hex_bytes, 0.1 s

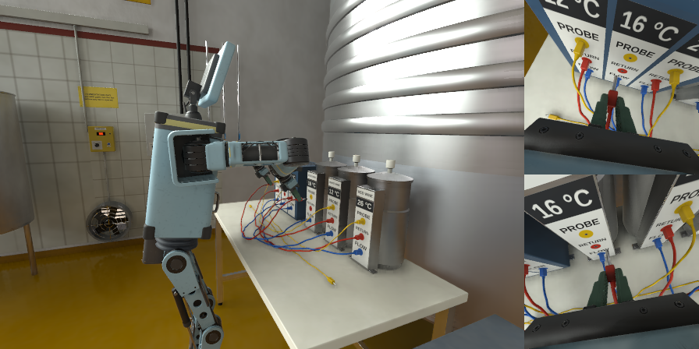R 186 345 1220, 53 83 18, 33 0 -94, 15. L 53 343 1563, 52 82 24, 42 0 -91, 15. Base. Camera 546, 0 18 98, 100 -1 0

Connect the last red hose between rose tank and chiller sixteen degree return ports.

7CC77C8CB8047FB7F4FFF7C58508D37F280281AFFF800800800
